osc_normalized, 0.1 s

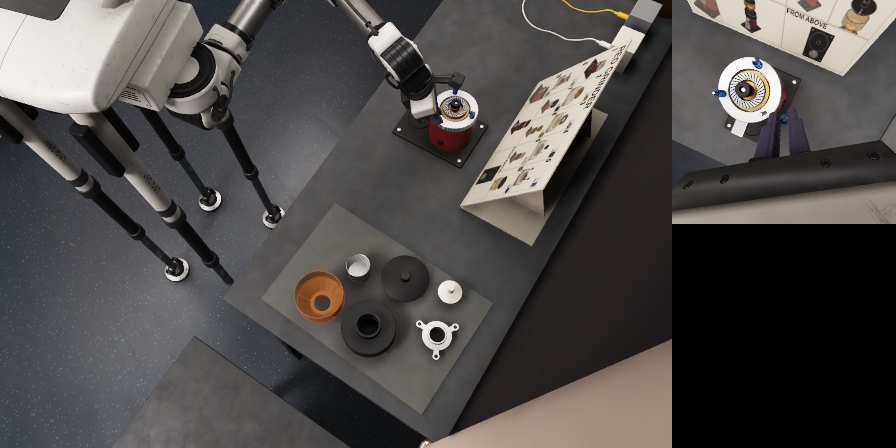R 710 191 185, 34 13 -93, 38 -93 0, 12. Base. Camera 834 -534 1324, -20 33 -92, 94 34 -8

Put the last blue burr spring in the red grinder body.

[-0.005, 0.053, -0.015, 0.002, -0.007, 0.023, 1.00, 0.000, 0.000, 0.000]
